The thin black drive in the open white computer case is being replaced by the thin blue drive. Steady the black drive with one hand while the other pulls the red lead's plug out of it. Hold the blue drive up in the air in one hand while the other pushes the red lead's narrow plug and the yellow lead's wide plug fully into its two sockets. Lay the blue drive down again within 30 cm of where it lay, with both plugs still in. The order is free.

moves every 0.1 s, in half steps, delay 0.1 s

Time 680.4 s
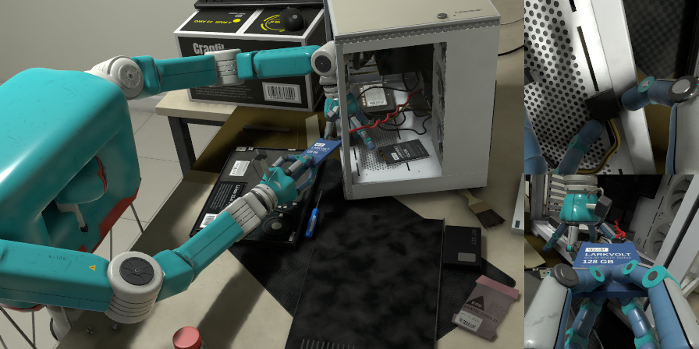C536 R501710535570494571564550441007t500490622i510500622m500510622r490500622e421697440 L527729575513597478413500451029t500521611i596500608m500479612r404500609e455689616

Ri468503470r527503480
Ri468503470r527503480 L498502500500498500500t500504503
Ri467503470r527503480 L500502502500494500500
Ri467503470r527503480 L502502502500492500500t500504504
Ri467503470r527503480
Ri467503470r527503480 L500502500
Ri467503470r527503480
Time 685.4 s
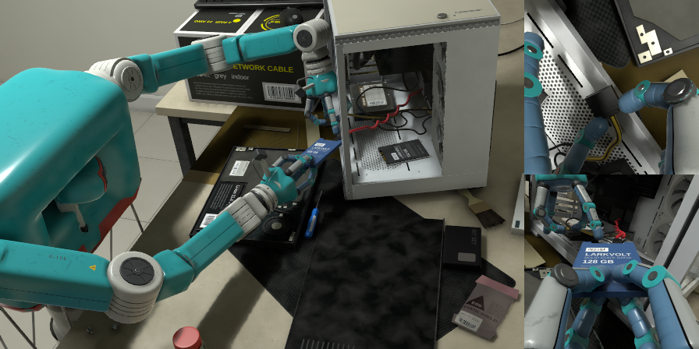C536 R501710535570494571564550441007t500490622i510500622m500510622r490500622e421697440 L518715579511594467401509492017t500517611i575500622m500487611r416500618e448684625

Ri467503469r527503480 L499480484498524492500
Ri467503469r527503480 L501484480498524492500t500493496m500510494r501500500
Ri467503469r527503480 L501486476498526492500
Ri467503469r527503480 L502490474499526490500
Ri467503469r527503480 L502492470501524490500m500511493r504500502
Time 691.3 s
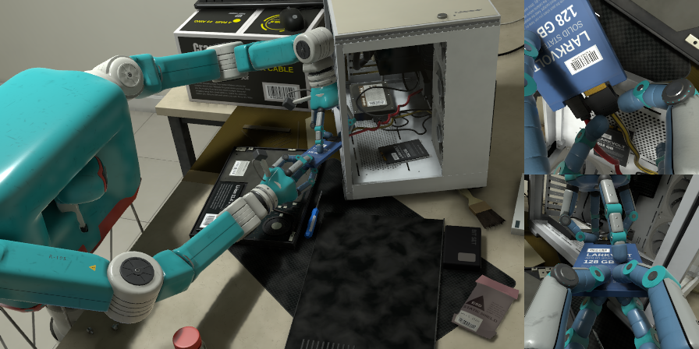C536 R501710535570494571563550441007t500490622i510500622m500510622r490500622e421697441 L519711557513593467416529547016t500516612i577500621m500487612r424500622e458685616

Ri467503469m501469473r527503480
Ri467503469m501469473r527503480
Ri467503469r527503480
Ri467503469m501469474r527503480
Ri467503469m501469474r527503480
Ri467503469m501469474r527503480
Rt500517489i467503469m501469474r527503480
Ri467503469m501469474r527503480 Lt500492495m500510493
Ri467503469m501469474r527503480 Lm500511493
Ri467503469m501469474r527503480
Ri467503469m501469474r527503480
Ri467503469m501469474r527503480
Ri467503469m501469474r527503480
Ri467503469m501469474r527503480
Ri467503469m501469474r527503480 Lt500493496m500510494
Ri467503469m501469474r527503480 Li498500501m500509494
Ri467503469m501469474r527503480 Lt500494496m500508495
Ri467503469m501469474r527503480
Ri467503469m501469474r527503480
Ri467503469m501469474r527503480
Ri467503469m501469474r527503480 Li499500501
Ri467503469m501469474r527503480
Ri467503469m501469474r527503480 Lt500493496i498500501m500509494
Ri467503469m501469474r527503480 Lm500510494
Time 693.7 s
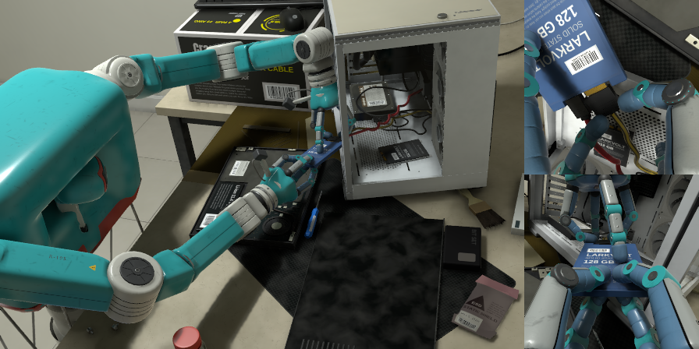C536 R501710535570494571563550441007t500490622i510500622m500510622r490500622e421697441 L519711557513593467416529547016t500516612i577500621m500487612r424500622e458685616

Ri467503469m501469474r527503480 Lt500493495m500510493
Ri467503469m501469474r527503480
Ri467503469m501469474r527503480 L498498500500500498500
Ri467503469m501469474r527503480 Lt500494496m500509495
Ri467503469m501469474r527503480 Lt500493496m500509494
Ri467502469m501469474r527503480 L498496500500500500500
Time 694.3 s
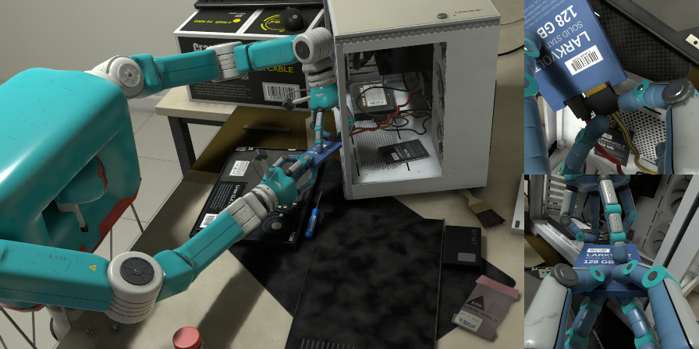C536 R501710535570494571563550441007t500490622i510500622m500510622r490500622e421697441 L519711557514593467417529547016t500516612i577500621m500487612r424500622e457685616

Ri467502469m501469474r527503480
Ri467502469m501469474r527503480 L500498500t500494496m500508495
Ri467502469m501469474r527503480 Lt500495497i499500500m500507496r499500499
Ri467502469m501469474r527503480 Li501500500r498500499
Ri467502469m501469474r527503480 Li502500499r497500498
Ri467502469m501469474r527503480 Lr497500499
Ri467502469m501469474r527503480
Ri467502469m501469474r527503480 Li502500499r498500499
Ri467502469m501469474r527503480 Lt500496498i503500498m500505497r497500498
Ri467502469m501469474r527503480 Li505500498r495500497
Ri467502469m501469474r527503480 L496496498i505500497r495500497
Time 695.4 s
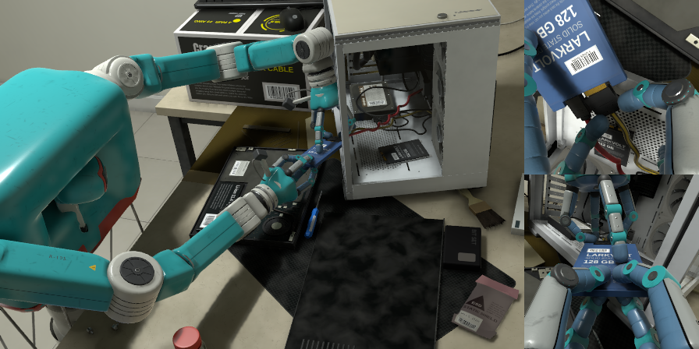C536 R501710535570494571563550441007t500490622i510500622m500510622r490500622e421697441 L519711557514593467417529547016t500516612i580500620m500487612r420500620e457685616

Ri467502469m501469474r527503480 Li504500498r496500498
Ri467502470m501469475r527503480 L496498498
Ri467502470m501469475r527503480 L496498498t500495497m500506496
Ri467502470m501469475r527503480 Li499500500r501500500
Ri467502470m501469475r527503480 Li498500501m500507495r502500501
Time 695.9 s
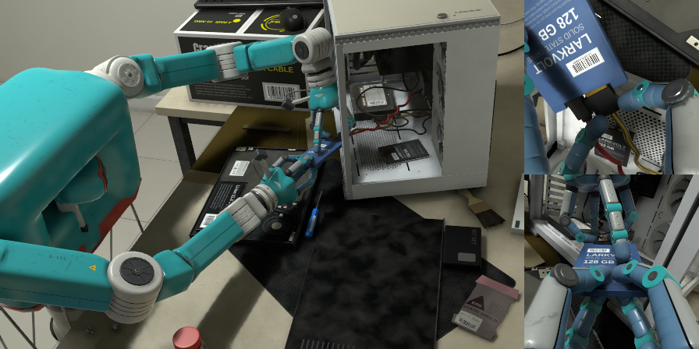C536 R501710535570494571563550441007t500490622i510500622m500510622r490500622e421697440 L519711556514593467417529547016t500516612i585500617m500487612r415500617e457685616

Ri467502470m501469475r527503480 Lt500494496i496500502m500508495r504500502
Ri467502470m501469475r527503480 Li495500503r504500503
Ri467502470m501469475r527503480 Li495500503r505500503
Ri467502470m501469475r527503480 L496496498i495500503r505500503
Ri467502470m501469475r527503480 L496496496i496500502
